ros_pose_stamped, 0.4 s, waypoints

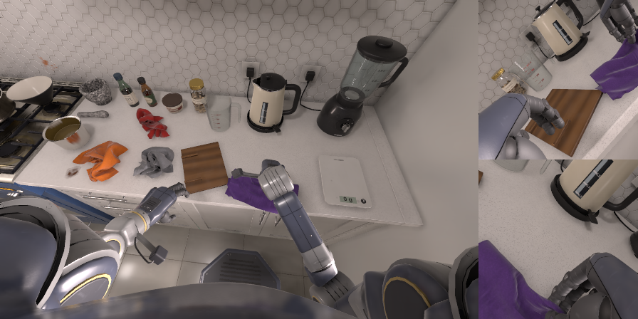R 408 -56 487, -2 1 -100, 99 -10 -2, 0, tips 15 39 124, 21 56 126, 4 53 125, -12 48 122, -28 50 110. L 265 214 544, 24 -8 -97, -92 29 -26, 59, tips 15 -10 124, 24 -84 125, 6 -84 125, -10 -40 66, -21 -39 59. Base. Head 6 57. Camera 100 8 1095, 54 5 -84, 10 -100 0
right_pose: {position: {x: 0.4083, y: -0.0564, z: 0.4870}, orientation: {x: -0.741, y: -0.672, z: 0.005, w: 0.009}}
right_gripper: {position: 0.0001}
right_thumb: {thumb_x: 0.0150, thumb_y: 0.0395, thumb_z: 0.1243}
right_index: {index_x: 0.0208, index_y: 0.0558, index_z: 0.1256}
right_middle: {middle_x: 0.0039, middle_y: 0.0535, middle_z: 0.1253}
right_ring: {ring_x: -0.0123, ring_y: 0.0485, ring_z: 0.1222}
right_little: {little_x: -0.0281, little_y: 0.0501, little_z: 0.1097}
left_pose: {position: {x: 0.2648, y: 0.2136, z: 0.5444}, orientation: {x: -0.585, y: 0.801, z: -0.106, w: 0.074}}
left_gripper: {position: 0.0592}
left_thumb: {thumb_x: 0.0145, thumb_y: -0.0098, thumb_z: 0.1243}
left_index: {index_x: 0.0237, index_y: -0.0840, index_z: 0.1252}
left_middle: {middle_x: 0.0064, middle_y: -0.0842, middle_z: 0.1251}
left_ring: {ring_x: -0.0102, ring_y: -0.0404, ring_z: 0.0662}
left_little: {little_x: -0.0213, little_y: -0.0392, little_z: 0.0593}
base: {forward: 0.0000, left: 0.0000, turn_left: 0.000}
head: {pan: 0.098, tilt: 0.999}

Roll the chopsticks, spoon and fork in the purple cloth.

right_pose: {position: {x: 0.4102, y: -0.0570, z: 0.4889}, orientation: {x: -0.741, y: -0.672, z: 0.005, w: 0.009}}
right_gripper: {position: 0.0000}
right_thumb: {thumb_x: 0.0149, thumb_y: 0.0437, thumb_z: 0.1243}
right_index: {index_x: 0.0210, index_y: 0.0466, index_z: 0.1245}
right_middle: {middle_x: 0.0039, middle_y: 0.0466, middle_z: 0.1258}
right_ring: {ring_x: -0.0120, ring_y: 0.0473, ring_z: 0.1220}
right_little: {little_x: -0.0278, little_y: 0.0491, little_z: 0.1096}
left_pose: {position: {x: 0.2648, y: 0.2137, z: 0.5444}, orientation: {x: -0.585, y: 0.801, z: -0.106, w: 0.074}}
left_gripper: {position: 0.0593}
left_thumb: {thumb_x: 0.0146, thumb_y: -0.0096, thumb_z: 0.1243}
left_index: {index_x: 0.0236, index_y: -0.0833, index_z: 0.1252}
left_middle: {middle_x: 0.0063, middle_y: -0.0844, middle_z: 0.1252}
left_ring: {ring_x: -0.0104, ring_y: -0.0404, ring_z: 0.0655}
left_little: {little_x: -0.0211, little_y: -0.0396, little_z: 0.0592}
